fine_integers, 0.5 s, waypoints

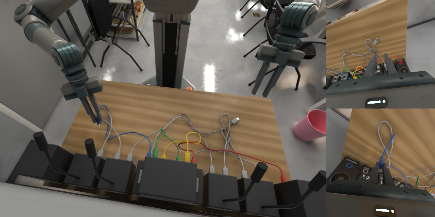R 655 -230 101, 39 21 -90, -45 89 1, 14. L 504 401 189, 45 -8 -89, 18 98 1, 30. Base. Camera 933 81 693, -52 -7 -85, -13 99 0
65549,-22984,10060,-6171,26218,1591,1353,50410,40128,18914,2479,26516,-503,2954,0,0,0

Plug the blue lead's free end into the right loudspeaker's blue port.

73010,-33233,7526,-50,26727,61,0,50418,40121,18915,2476,26517,-509,2954,-4,0,0
